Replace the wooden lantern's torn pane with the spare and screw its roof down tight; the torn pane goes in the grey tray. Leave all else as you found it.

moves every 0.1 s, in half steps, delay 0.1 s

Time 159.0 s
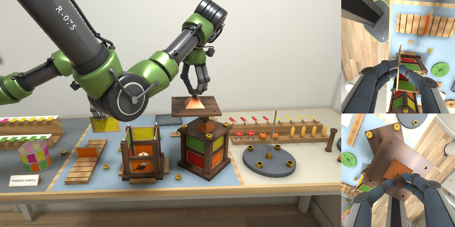C525 R517567438503600496562495421016t500483644i512516646m488517646e470543370 L431591442502600492500508600000t500509645i512493646m488494646e345554408

L371572506500500497500
L378586505
L389598503
L405612503
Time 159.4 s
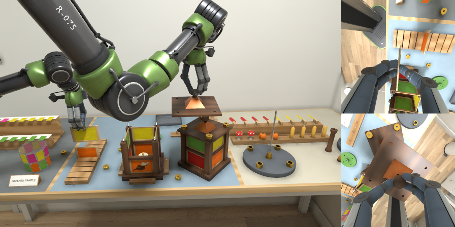C525 R518567438503600496562495421016t500483644i512516646m488517646e470543370 L413601443503600492500508600000t500509645i512493646m488494646e330551402

L422620502
L445618500
L465608499
L480586499
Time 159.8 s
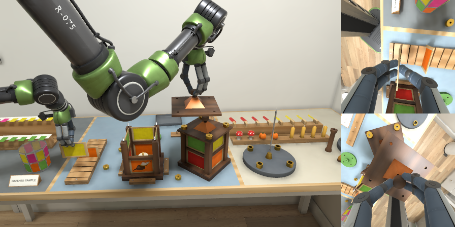C525 R517567438503600496562495421016t500483644i512516646m488517646e470543370 L400619444503600492500508600000t500509645i512493646m488494646e321547395

L490564498
L496538498
hold
hold
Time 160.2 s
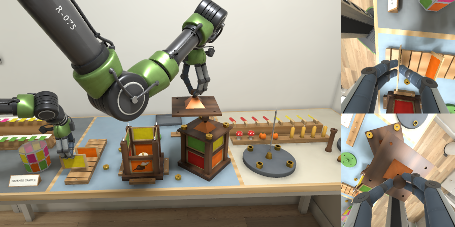C525 R518567438503600496562495421016t500483644i512516646m488517646e470543370 L398631444503600492500508600000t500509645i512493646m488494646e322547394

hold
hold
hold
L500502500499504496500
L498506501499506493500
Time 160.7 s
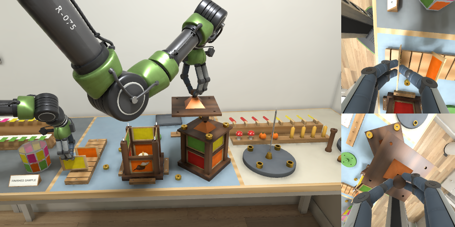C525 R518567438503600496562495421016t500483644i512516646m488517646e470543370 L398632444503600492500508600000t500509645i512493646m488494646e322547394

L498510501499506493500
L497512500
L499512498
Rt500522490m500479490 L499512498
